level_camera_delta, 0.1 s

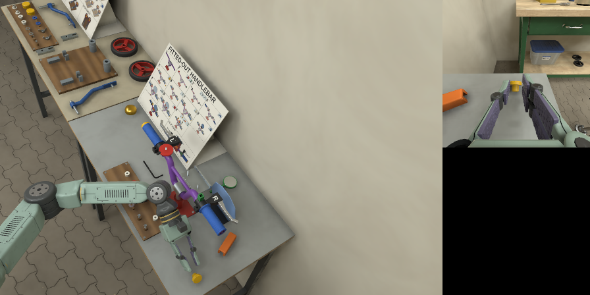R 70 1201 481, 48 52 -71, -83 0 -56, 23. Base. Camera 1263, 11 78 62, 99 -14 0

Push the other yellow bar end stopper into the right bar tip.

R508498490522500515527 B500500500
